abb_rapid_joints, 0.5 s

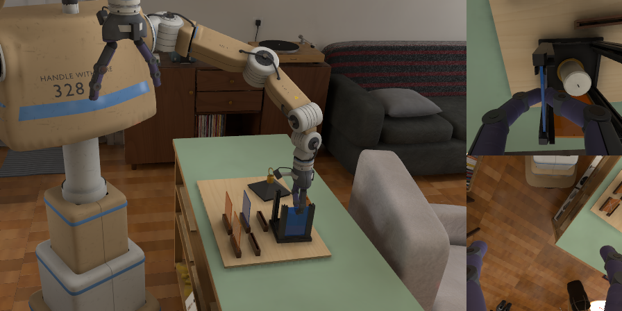R joints 150 -12 -118 67 -85 69 66, 343 -52 607, 0 0 -100, 0 100 0, 126, tips 0 -74 146, 0 74 147. L joints 73 43 -111 49 -54 11 68, 430 482 130, 4 -2 -100, -83 56 -4, 0, tips 0 6 145, 0 -7 146. Torso joints 642. Base. Camera 1147 -553 939, -62 64 -46, 69 72 6
T_ROB_R: MoveAbsJ [149.7,-11.9,-118.1,67.0,-85.1,68.6,65.7], vmax, fine, tool0;
T_ROB_R: g_MoveTo 126.1;
T_ROB_R: Set_thumb [0.0,-74.4,146.1];
T_ROB_R: Set_index [0.0,73.6,146.7];
T_ROB_L: MoveAbsJ [73.4,42.7,-111.3,48.9,-54.2,11.4,68.1], vmax, fine, tool0;
T_ROB_L: g_MoveTo 0.0;
T_ROB_L: Set_thumb [0.0,5.8,144.5];
T_ROB_L: Set_index [0.0,-6.5,145.6];
Set_torso [641.8];
Set_base [0.0,0.0,0.0];

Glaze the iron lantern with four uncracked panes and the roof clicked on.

T_ROB_L: MoveAbsJ [73.4,42.7,-111.4,48.9,-54.1,11.3,68.1], vmax, fine, tool0;
T_ROB_L: g_MoveTo 14.2;
T_ROB_L: Set_thumb [0.0,17.1,144.9];
T_ROB_L: Set_index [0.0,-17.1,146.2];
